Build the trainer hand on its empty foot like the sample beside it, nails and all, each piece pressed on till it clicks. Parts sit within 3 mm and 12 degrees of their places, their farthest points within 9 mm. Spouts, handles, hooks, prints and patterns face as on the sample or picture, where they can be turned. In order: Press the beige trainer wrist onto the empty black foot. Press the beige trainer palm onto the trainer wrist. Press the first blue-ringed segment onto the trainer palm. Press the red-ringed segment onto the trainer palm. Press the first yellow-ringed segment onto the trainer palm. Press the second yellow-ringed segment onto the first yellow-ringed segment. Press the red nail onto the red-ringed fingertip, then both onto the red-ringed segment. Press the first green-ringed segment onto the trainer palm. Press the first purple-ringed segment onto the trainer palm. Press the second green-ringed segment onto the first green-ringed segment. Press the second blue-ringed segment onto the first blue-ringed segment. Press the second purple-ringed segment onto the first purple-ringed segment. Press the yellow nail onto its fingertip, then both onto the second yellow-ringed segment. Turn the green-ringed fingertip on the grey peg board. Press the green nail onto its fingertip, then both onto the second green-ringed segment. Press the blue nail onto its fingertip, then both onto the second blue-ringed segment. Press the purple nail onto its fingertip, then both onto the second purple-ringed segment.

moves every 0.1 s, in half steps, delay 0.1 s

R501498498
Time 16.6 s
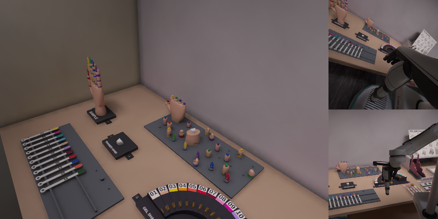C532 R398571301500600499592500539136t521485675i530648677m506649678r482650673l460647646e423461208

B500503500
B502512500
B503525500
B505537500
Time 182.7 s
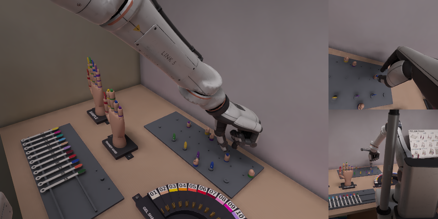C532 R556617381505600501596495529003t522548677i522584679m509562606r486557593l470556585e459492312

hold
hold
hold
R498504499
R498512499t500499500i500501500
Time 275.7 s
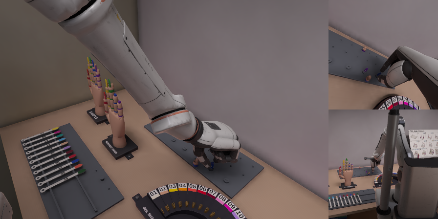C532 R540624371514599506589485543002t521549676i523584678m509562606r486558594l470555584e454484307

R499502497i500496500
Rt500504500i500495500
Rt500503500i500495500
Rt500503500i501495500
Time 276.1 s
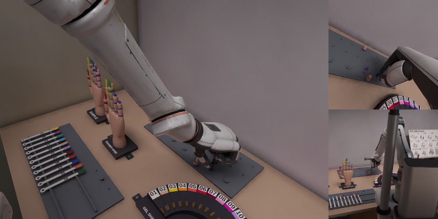C532 R540625371514599506589485543000t521553676i523580678m509562606r486558594l470555584e455485308

R498498499t500503500i501495500
Rt500501501i500499500
Rt501504499i501494498m500500499r500500499
Rt502510496i502489495m500499495r500500496l500501497
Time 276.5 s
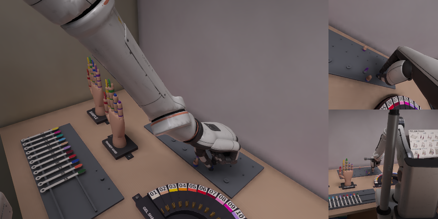C532 R540625371514599506589485543000t521555677i523576679m509562606r486558594l470555584e454485308

Rt502514494i503485494l501501496
Rm500500495r500500496
Ri502486495m500500495r500500496l501501496
Rr500500496
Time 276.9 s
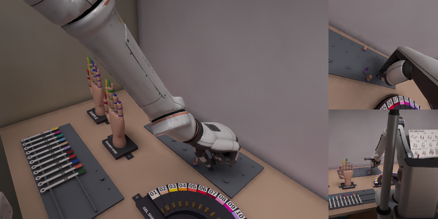C532 R540625371514599506589485543000t521557676i524574678m509561600r486557590l470556581e455485308

R497496496m500500496r500501496l500501497
Rt502513496m500500496r500501496l500501497
hold
Rm500500496r499501496l500501497
